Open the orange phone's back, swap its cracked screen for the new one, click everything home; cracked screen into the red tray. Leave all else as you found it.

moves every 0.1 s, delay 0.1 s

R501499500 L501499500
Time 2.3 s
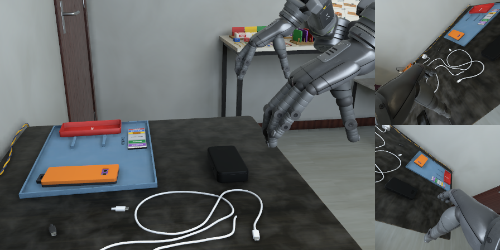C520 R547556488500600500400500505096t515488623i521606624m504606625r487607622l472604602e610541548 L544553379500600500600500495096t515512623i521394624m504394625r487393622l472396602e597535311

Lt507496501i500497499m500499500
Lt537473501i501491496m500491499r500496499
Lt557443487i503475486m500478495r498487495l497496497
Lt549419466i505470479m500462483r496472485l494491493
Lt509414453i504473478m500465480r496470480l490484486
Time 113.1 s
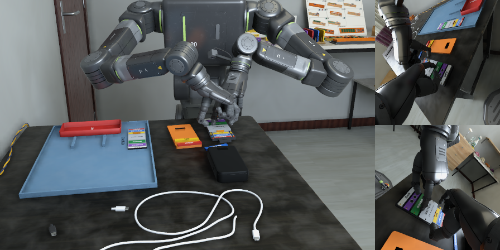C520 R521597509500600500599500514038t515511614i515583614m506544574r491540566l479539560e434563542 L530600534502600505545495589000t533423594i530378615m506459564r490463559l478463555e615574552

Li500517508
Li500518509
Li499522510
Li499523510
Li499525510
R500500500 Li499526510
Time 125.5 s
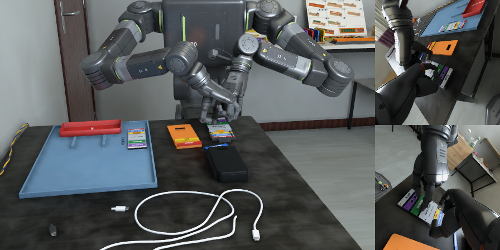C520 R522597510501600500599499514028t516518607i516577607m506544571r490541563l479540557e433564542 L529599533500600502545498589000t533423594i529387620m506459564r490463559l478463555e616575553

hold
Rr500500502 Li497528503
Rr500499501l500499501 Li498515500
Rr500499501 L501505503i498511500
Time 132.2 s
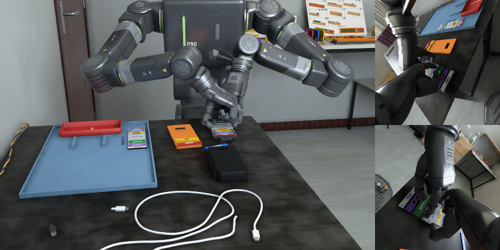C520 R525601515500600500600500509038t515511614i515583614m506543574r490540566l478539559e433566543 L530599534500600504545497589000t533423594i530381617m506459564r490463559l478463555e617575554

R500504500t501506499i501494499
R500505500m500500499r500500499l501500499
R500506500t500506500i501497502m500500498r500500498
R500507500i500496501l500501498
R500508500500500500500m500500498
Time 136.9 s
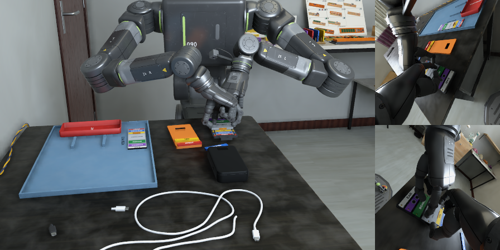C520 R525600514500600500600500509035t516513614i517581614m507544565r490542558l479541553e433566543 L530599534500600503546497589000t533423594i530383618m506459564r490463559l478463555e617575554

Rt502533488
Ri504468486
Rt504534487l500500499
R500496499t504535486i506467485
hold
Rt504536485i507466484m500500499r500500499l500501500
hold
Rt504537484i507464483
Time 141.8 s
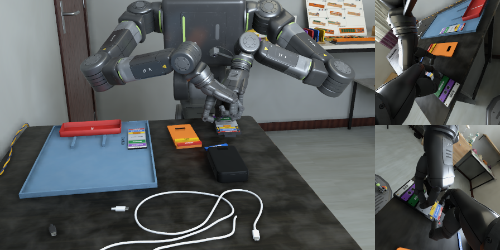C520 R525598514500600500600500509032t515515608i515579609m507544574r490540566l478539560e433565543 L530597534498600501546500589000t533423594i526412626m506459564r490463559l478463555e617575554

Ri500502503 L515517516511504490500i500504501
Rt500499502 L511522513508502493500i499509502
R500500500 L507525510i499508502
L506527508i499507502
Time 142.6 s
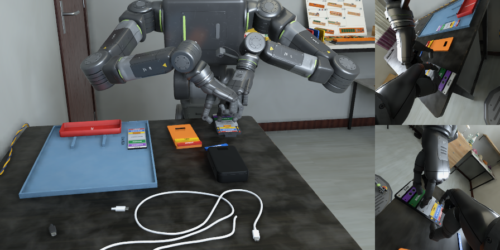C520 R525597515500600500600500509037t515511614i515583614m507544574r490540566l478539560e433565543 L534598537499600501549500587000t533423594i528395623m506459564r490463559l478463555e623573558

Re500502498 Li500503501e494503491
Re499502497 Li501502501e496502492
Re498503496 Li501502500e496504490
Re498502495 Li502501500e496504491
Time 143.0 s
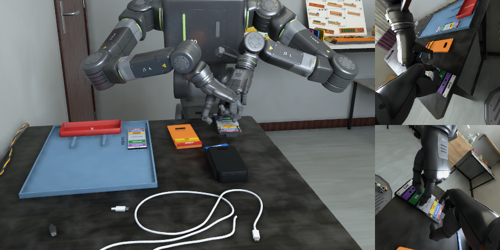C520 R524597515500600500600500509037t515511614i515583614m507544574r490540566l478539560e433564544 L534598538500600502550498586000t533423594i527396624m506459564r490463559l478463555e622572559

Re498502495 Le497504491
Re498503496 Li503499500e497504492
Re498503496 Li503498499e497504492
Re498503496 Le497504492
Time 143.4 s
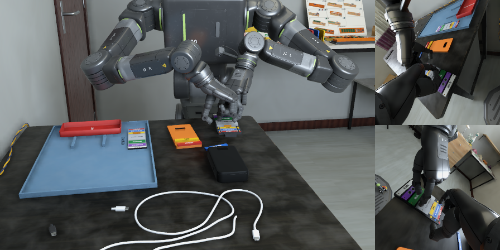C520 R524597515500600500600500509037t515511614i515583614m507544574r490540566l478539560e433564544 L534598538500600503550498586000t533423594i528394623m506459564r490463559l478463555e622572559

Re498503496 Li502498499e497504492
Re498503496 Li502497499e497504492
Re498502496 Le498504492
Re498502496 L500501500i500499500e498504492
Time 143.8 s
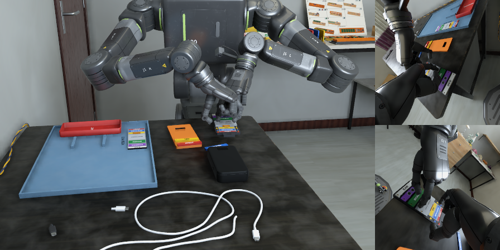C520 R524597515500600500600500509037t515511614i515583614m507544574r490540566l478539560e433564544 L534598538500600503550497586000t533423594i530390621m506459564r490463559l478463555e622573559

Re498502496 Le498503492
Re498503496 Le498503492
R500499502e498503496 Li499500500e498503492
Re498503496 Le498504492
R500499502e498503496 Le498504492
Re497503496 Li499501500e498504492
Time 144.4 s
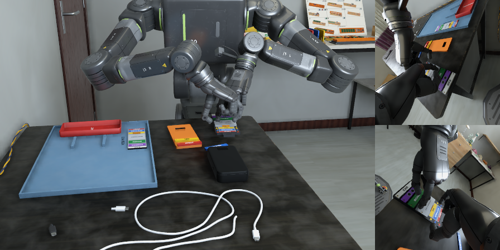C520 R525597515500600500600500509037t515511614i515583614m507544574r490540566l478539560e433564544 L534598538501600503551497586000t533423594i530389621m506459564r490463559l478463555e621573559

Re497502496 Le498504492
Re497502496 Le498504492
Re498503496 Le498503492
Re498503496 Li499501501e498504492
R499499500e498502496 L500501498502499498500e495503489
R498499498e497502495 L498501495505499495500e489503483
R496500494 L496502492506500494500i498502501
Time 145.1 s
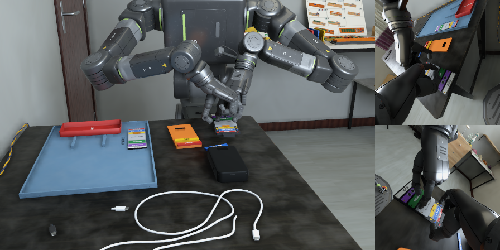C520 R525597515500600500600500509037t515511614i515583614m507544574r490540566l478539560e433564544 L533598538501600504551496586000t533423594i529389621m506459564r490463559l478463555e621573558

R494498489 L495502489
R492499487 L494504487503499497500
R491499486 L493505485
R491499485 L492506484i499504501
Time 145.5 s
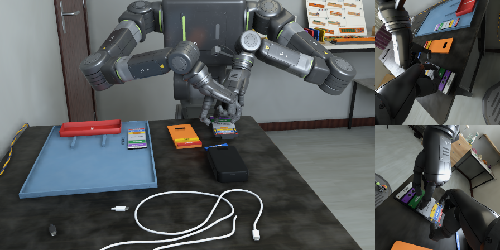C520 R523597511500600500600500509037t515511614i515583614m507544574r490540566l478539560e433564543 L531598534504600507551492586000t533423594i528389621m506459564r490463559l478463555e617573552

R491500484 L492506484
R491500484 L492506484
R491499485 L493506484i500503501
R493499488 L494505487i500503501
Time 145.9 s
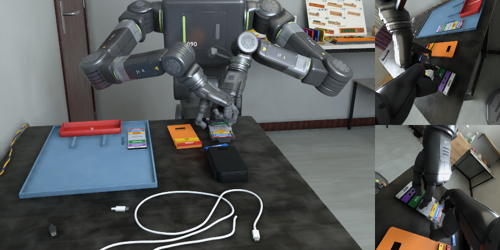C520 R519597505500600500600500509037t515511614i515583614m507544574r490540566l478539560e433563542 L528598528504600507551492586000t533423594i528390621m506459564r490463559l478463555e613573550

R495499492 L497502491
R498499496 L499498495i499503501
R499499498 L500495497
R499499500 L503491501502500498500i499501501
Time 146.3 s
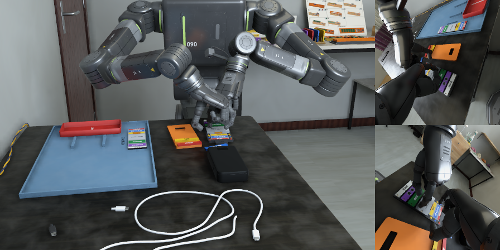C520 R517597501500600500600500509037t515511614i515583614m507544574r490540566l478539560e434563542 L526597524504600508550491586000t533423594i529392622m506459564r490463559l478463555e611573548

L508486507501501499500i500499500
R501498505500501500500 L514485513500502499500i501498499
R506499512500502500500 L518488516500502500500i501497499
R509500517500503500500 L516493514500502500500
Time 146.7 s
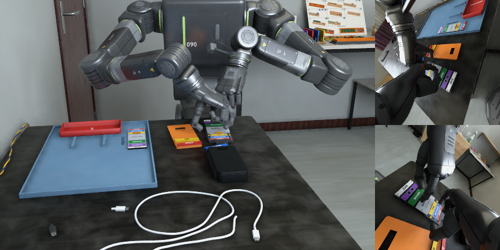C520 R517597501500600500600500508037t515511614i515583614m507544574r490540566l478539560e433563542 L529593526506599509551489585000t533423594i528392622m506459564r490463559l478463555e613570547

R509500517500503499500 L509497509
R506499513
R502499507500502500500
hold
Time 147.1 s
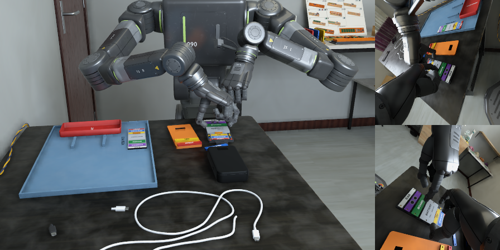C520 R521597507501600500600499505037t515511614i515583614m507544574r490540566l478539560e432564543 L533591530506599509553489584000t533423594i529390621m506459564r490463559l478463555e617569550

R500499501
hold
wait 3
R501502500500498500500 L497501501500499500500
R502506500500497500500 L494503501500498500500
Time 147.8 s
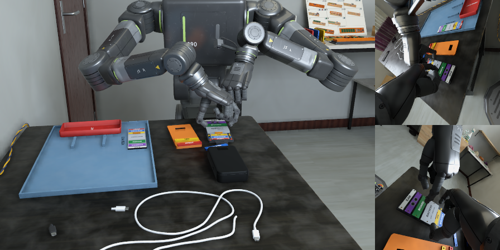C520 R521597507500600500600500504037t515511614i515583614m507544574r490540566l478539560e432564543 L533591530506599509553489584000t533423594i529390621m506459564r490463559l478463555e617569550

R502508500
R501508501
R500506501
R500505501
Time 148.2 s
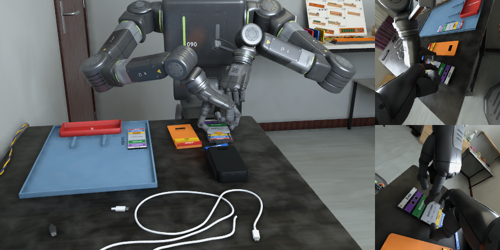C520 R522600507500600500600500506037t515511614i515583614m507544574r490540566l478539560e434566543 L532592530506599509551489585000t533423594i529390621m506459564r490463559l478463555e615570549

hold
R499504501t500503496i500497496
R499505501t501506494i501495493
R499505501t501505496i501497496
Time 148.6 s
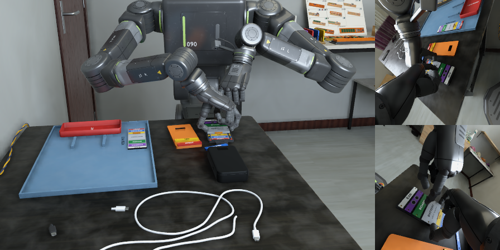C520 R522601507500600500600500506037t515511612i515582613m507544574r490540566l478539560e434566543 L532592530506599509551489585000t533423594i529390621m506459564r490463559l478463555e615570549

R500504501t500505502i501493502m500500499r500500499l501501499
R500504501i500491503m500500498r500500498l501501498
R500506501t499506502i500490502m500500497r500500497l501500498
Rt500508498i501491498l500500498
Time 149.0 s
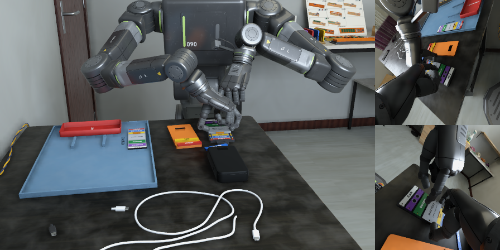C520 R522601507501600500600499506036t516512611i515582612m507544573r490540565l479539559e434566543 L532592530506599509551489585000t533423594i529390621m506459564r490463559l478463555e615570549

R498506501t500510498m500500498r500500498l500500498
R498504501t500511498i502490498
R498502501
R499500501t500511498i502487498m500500499
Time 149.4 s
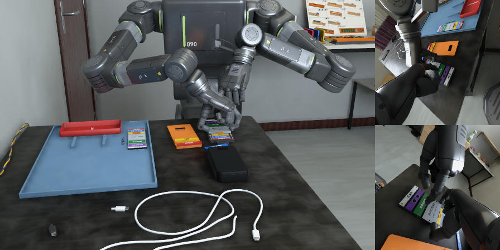C520 R522601507500600500600500506036t516512610i515582611m507544570r490540563l479539557e434566543 L532592530506599509551489585000t533423594i529390621m506459564r490463559l478463555e615570549

R499498501
Rt499512498i501486497r500501499l500500499
R499497501t500513497i502485496m500500499
hold
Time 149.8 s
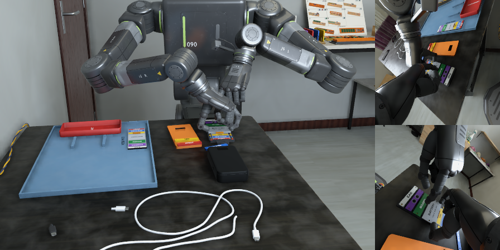C520 R522601507500600500600500506036t515512611i515582612m507544569r490541562l479540556e434566543 L532592530506599509551489585000t533423594i529390621m506459564r490463559l478463555e615570549

R499497501t500515497i502484496l500501499
hold
R500498501t500517496i502482495m500500499r499500499
R500498501
hold
Rt501519495i503480494
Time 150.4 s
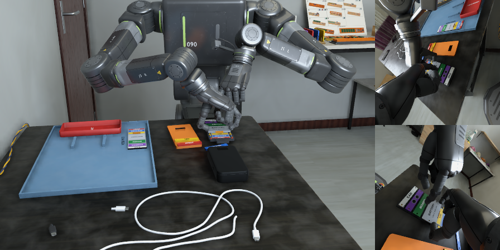C520 R522600507500600500600500506036t515512611i515582612m507544568r490541561l478540555e434566543 L532592530506599509551489585000t533423594i529390621m506459564r490463559l478463555e615570549

hold
Rt501520495i503479494m500500499r500500499 L500502501
L501507502
Rt500522495i503477493l501500499 L501511502
L500511502
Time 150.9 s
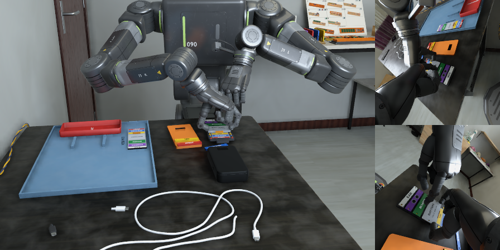C520 R522600507500600500600500506036t516512611i516582612m507544567r490541560l478540555e434566543 L532594530506599509551489585000t533423594i529390621m506459564r490463559l478463555e616571550

Rt500523493i503476492r500501499 L500509502
Rt501524493 L501508502
L501510503
Rt501526492i504474491m500500499 L502512504
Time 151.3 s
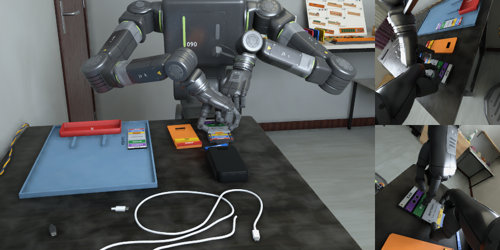C520 R522600507500600500600500506036t515512611i515582612m507544567r490542559l479541554e434566543 L532597530505600508552490585000t533423594i529389621m506459564r490463559l478463555e617572552

L502514504i500502501
Rt502527491i505473490r500500499l500500499 L502516504e502502503
Rt502528491 L502517503i500505502
Rt502528490i504472489
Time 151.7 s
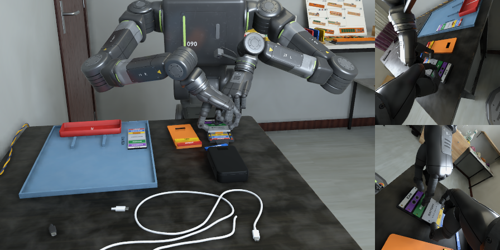C520 R522600507500600500600500506035t515513612i516582612m507544566r490542559l479541553e434566543 L533599531502600504552495585000t533423594i528386619m506459564r490463559l478463555e620573555

Rt502529490i504471489m500501499 L501515502i500507503
Ri505471488
R500499500t502530488i505470488r500501499 Li500508503
Li501509504
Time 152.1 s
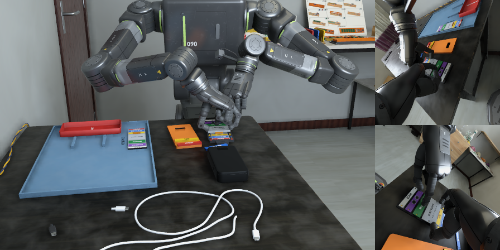C520 R522600507500600500600500506035t515513612i516582612m507545565r490542558l479541553e434566543 L533599531501600503552497585000t533423594i528385619m506459564r490463559l478463555e621573556

R500498501t503531487i505469487l500501499 Li501510504
hold
R500498500t503533486i506468486m500500499 Li501512504
Li500512504
R500498501t502533485i505466485r500500499 Li500513505
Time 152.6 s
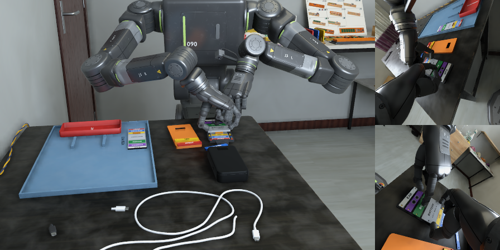C520 R521600507500600500600500506035t515513613i516582612m507545565r490542558l478541552e434566543 L533599531500600503552497586000t533423594i529386619m506459564r490463559l478463555e621573556

Rt502534484
R501498501i507465484
Rt503535483m500500499 L501514502i500515505
R501497500
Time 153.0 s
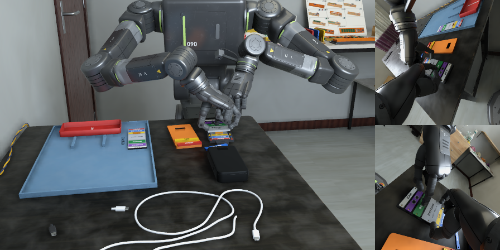C520 R521600507500600500600500506035t515514613i515582612m507545564r490542557l478541552e434566543 L533599531500600503552498586000t533423594i529386620m506459564r490463559l478463555e621573556

Rt503536482i507463483l500500499 Li500516505
R501498501 Li500516505
Rt502537481i507462482r500501499e498497499 Li500517505
hold
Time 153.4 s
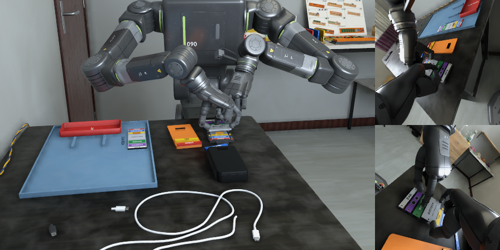C520 R522599507500600500600500507033t517516613i517585612m507545563r490542557l478541551e434566543 L533599531500600503552498586000t533423594i529387620m506459564r490463559l478463555e621573556

Rt501533483i507458481m500500499 Li499518505
Li499519505
hold
Li499519506
R499499499 Li499520506
hold
Li498521506
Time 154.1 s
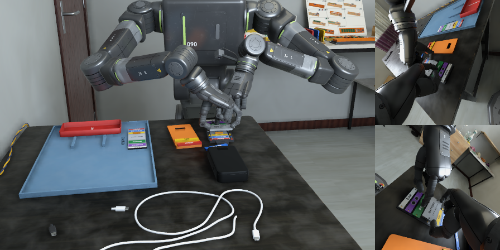C520 R522599507500600500600500506033t517518612i514586611m507545563r490543556l478541551e433565543 L533599531500600503552498586000t533423594i529388621m506459564r490463559l478463555e621573556

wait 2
R493491497500499500500
R485484493500497500500 Li498521505
R469486486500494500500t500532484 L500512501
R456494481500490500500 L497509497i498522505
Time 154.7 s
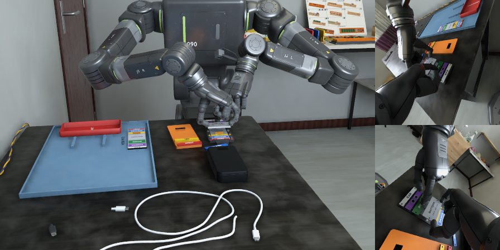C520 R519596506500600500600500508033t517518612i514587611m507545563r490543556l478541551e432563542 L532599531500600503552498586000t533423594i529388621m506459564r490463559l478463555e621573556

R449499478500489500500 L496506495i498522505
R452502479500490500500 L496505494
R467509486501493500500 L497504495i499514503
R483514493 L497502495i499512502
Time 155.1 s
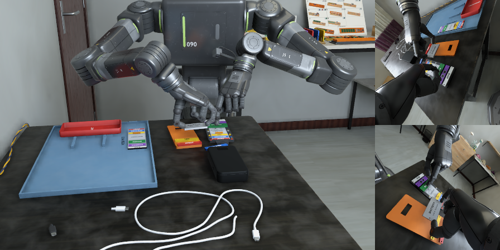C520 R501595498500600500598500521033t516518612i514587611m507545562r490543556l478541551e426561544 L531597528502600504552495585000t533423594i528399624m506459564r490463559l478463555e618572553

R495511498 L498500496i499510502
R499504500 L499496498i498507501
L500490499i498503501
L500486499502501498500i499496500
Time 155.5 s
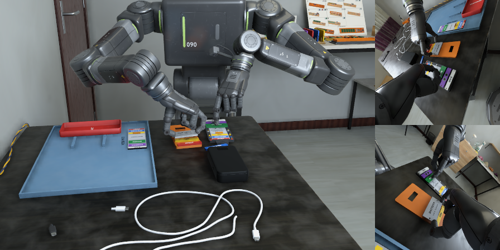C520 R497599495500600501597500524033t516518612i514587611m507545562r490543556l478541551e426562544 L530596526504600508552491585000t533423594i528409626m506459564r490463559l478463555e615572549

R500499501499499500500 L501488495501506499500i501487498
Rt500531484i508456481 L503495489500513499500i502486497
R500500501500500500500 L505500481500520500500i501490497
L506501476500524500500i501492497
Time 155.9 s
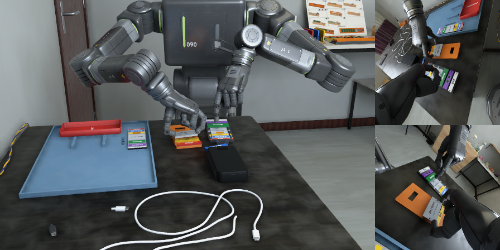C520 R497599495500600500597500525033t515518612i515587611m507545562r490543556l478541551e426562544 L530592523507599509558489580000t533423594i528399624m506459564r490463559l478463555e615569548

L507501474500527500500i501494498
L507501474500528500500
L507501473500528501500
L508500473499528501500
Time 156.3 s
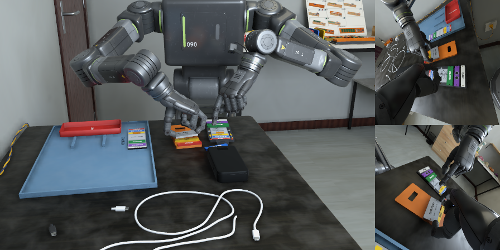C520 R497599495500600500597500525032t512519611i517588611m507545562r490543556l478541551e426562544 L533593513510599506583488554000t533423594i529390622m506459564r490463559l478463555e619565548

L508501474499528500500
L507501475499527500500
Rt504530484 L505501480500523500500
L504500485500517500500
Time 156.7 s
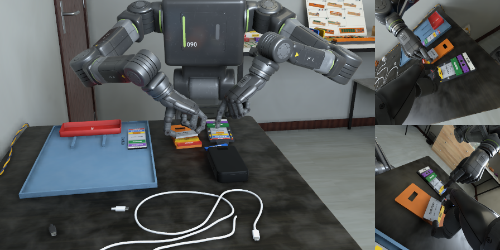C520 R497599495500600500597500525032t512519611i517588611m507545562r490543556l478541551e426562545 L536594502511599502597489520000t533423594i529390621m506459564r490463559l478463555e617562545

L502499492499510500500
hold
Rt504530485
hold
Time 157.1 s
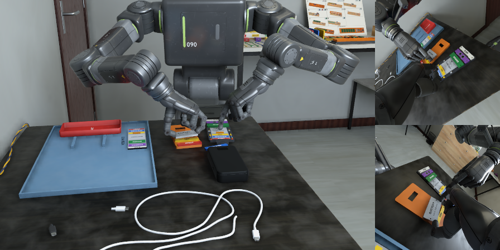C520 R497599495500600500597500525032t513519611i517588611m507545562r490543556l478541551e426562545 L538594498511599500599489503000t533423594i529390621m506459564r490463559l478463555e614562543

hold
hold
Rt504531485
R501498502
hold
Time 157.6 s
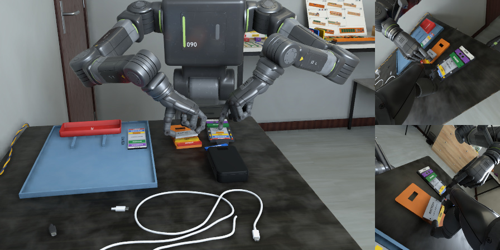C520 R497599496500600500597500525033t514519611i517588611m507545562r490543556l478541551e426562545 L538594498511599500599489504000t533423594i529390621m506459564r490463559l478463555e614562543

hold
hold
Rt504526490i503464488
Rt501509498i500487499
Rt499500501i500501501
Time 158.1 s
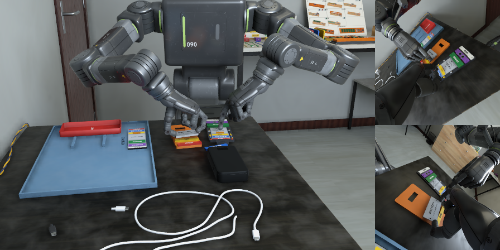C520 R497599496500600500597500525033t514518611i517587611m507545562r490543556l478541551e426562545 L538594498511599500599489504000t533423594i529390621m506459564r490463559l478463555e614562543

Rt499501502i501504502
Rt500500504i501505503
Rt500498504i500503505m500499502r500499502l500499501
Rt501495502i499499504m500499506r500498503l500499504
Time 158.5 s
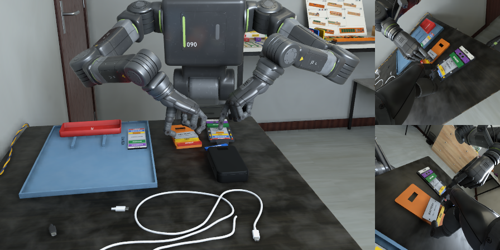C520 R497599496500600500597500525035t514517614i517589614m507545562r490543556l478541551e426562545 L538594498511599500599489504000t533423594i529390621m506459564r490463559l478463555e614562543

Rt500494501i498496502m500499508r500497504l500499503
Rt500494501i498496501m500499507r500499506l501499505
Rt500496501m499500505r500500504l501500503
Ri500498500m499501503r500500504l500501503
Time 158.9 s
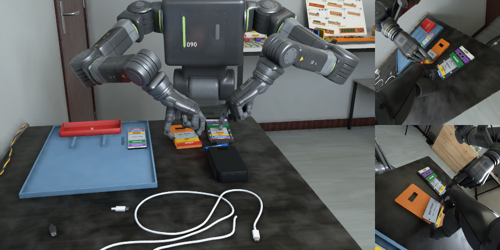C520 R497599496500600500597500525039t514511617i515587618m507543570r490540561l478540555e426562545 L538594498511599500599489504000t533423594i529390621m506459564r490463559l478463555e614562543

Rm500501502l500500502
Ri500499500r500500502
Rr500500501l501499502
Rl501499501
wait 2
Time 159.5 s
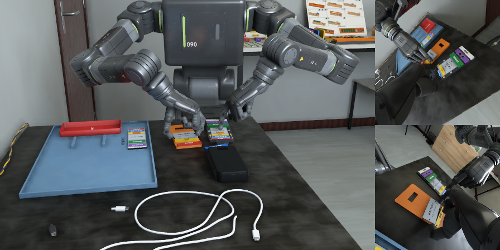C520 R497599496500600500597500525041t515509617i515586618m506544574r490540566l479539559e426562545 L538594498511599500599489504000t533423594i529390621m506459564r490463559l478463555e614562543

hold
R502494509500501500500t500502499i500497500
R505489520500503500500t501510499i501489499m500500499r500500499l500500499
R509490535500505500500t502519497i502480496m500500497r500500497l500500497e482501511
R514494546500507500500t502524495i503477493
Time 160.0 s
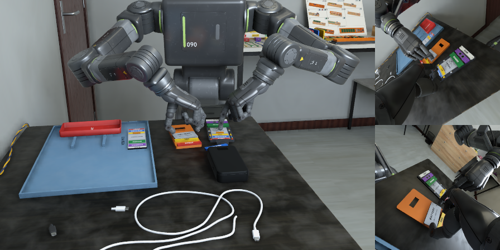C520 R498597501500600500598500522031t515515616i516578617m506544573r490540565l479539559e424562546 L538594498511599500599489504000t533423594i529390621m506459564r490463559l478463555e614562543

R522498547500508500500t499493499i499508500m500500502r500500502l500500501
R531500541500509500500t499495498i499507499m500500501r500500501l500500501
R541500526500509500500t500491493i499509494m500500503r500500502l500500502
R546499513500508499500t500493496i499506496m500500501
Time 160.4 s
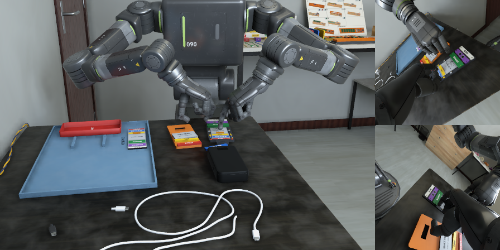C520 R508596518500600500599500511024t515520613i516574614m506544573r490540565l479539558e419564550 L538594498511599500599489504000t533423594i529390621m506459564r490463559l478463555e614562543

R539500505500506499500t499490502i499510503l500500501
R527501502500504500500
R513502501500502500500
hold
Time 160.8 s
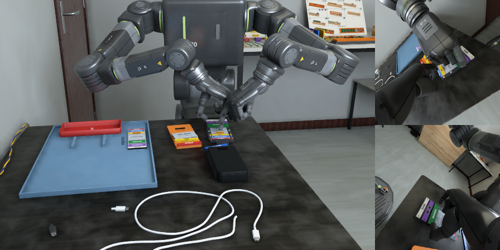C520 R522597520500600500600500503037t515511613i515583615m506544574r490540565l478539559e428566546 L538594498511599500599489504000t533423594i529390621m506459564r490463559l478463555e614562543

R499500501
hold
hold
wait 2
R499502501
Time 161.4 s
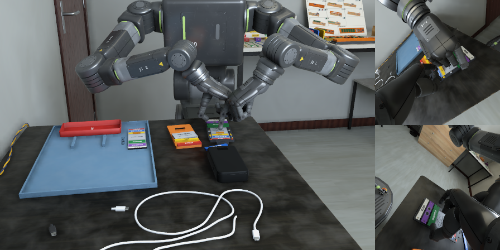C520 R522597520500600500600500503038t515511614i515583615m506544574r490540565l478539559e429567545 L538594498511599500599489504000t533423594i529390621m506459564r490463559l478463555e614562543

R498505502
R498507502
R499506501
R500506500
